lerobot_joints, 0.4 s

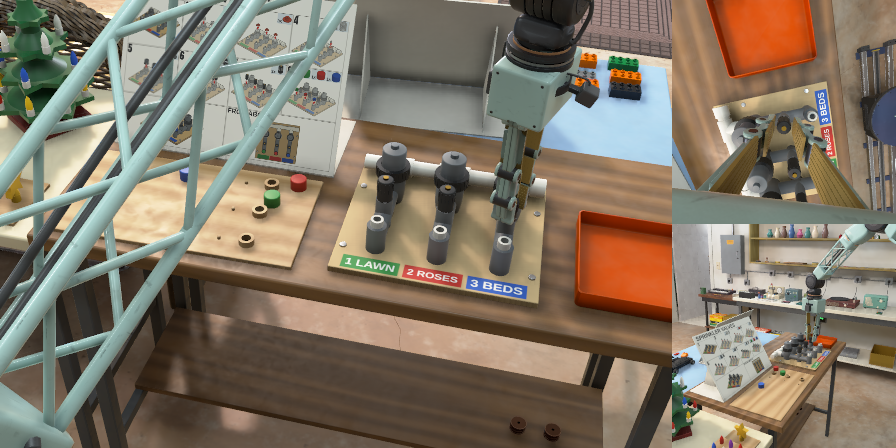R joints 48 54 82 0 44 88, 641 -676 901, 0 0 -100, -70 72 0, 35. Torso joints 177. Base. Camera -273 -190 1662, 75 -18 -63, -21 -98 3
{"j1.pos": 47.8, "j2.pos": 54.3, "j3.pos": 82.0, "j4.pos": -0.3, "j5.pos": 43.7, "j6.pos": 88.2, "grip.pos": 20, "t1.pos": 177.0, "forward.pos": 0.0, "left.pos": 0.0, "turn_left.pos": 0.0}

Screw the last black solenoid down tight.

{"j1.pos": 47.8, "j2.pos": 54.3, "j3.pos": 82.0, "j4.pos": -0.3, "j5.pos": 43.7, "j6.pos": 88.0, "grip.pos": 9, "t1.pos": 177.0, "forward.pos": 0.0, "left.pos": -0.1, "turn_left.pos": 0.0}
